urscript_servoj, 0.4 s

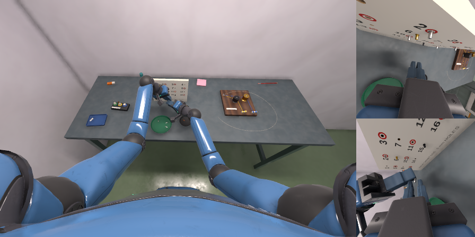R joints -18 15 83 42 -39 26, 656 75 100, 66 66 -35, 0 -47 -88, 14. L joints -4 34 75 25 -89 12, 689 79 109, 29 -45 -85, 0 -89 47, 4. Torso joints 695. Camera 101 2 759, 55 2 -83, 3 -100 0
servoj([-0.3210, 0.2680, 1.4491, 0.7291, -0.6850, 0.4524]) # right
rq_move(218) # right
servoj([-0.0678, 0.5929, 1.3122, 0.4396, -1.5485, 0.2086]) # left
rq_move(245) # left
set_torso([0.695])

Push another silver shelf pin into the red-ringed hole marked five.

servoj([-0.3211, 0.2679, 1.4488, 0.7286, -0.6839, 0.4527]) # right
rq_move(255) # right
rq_move(255) # left
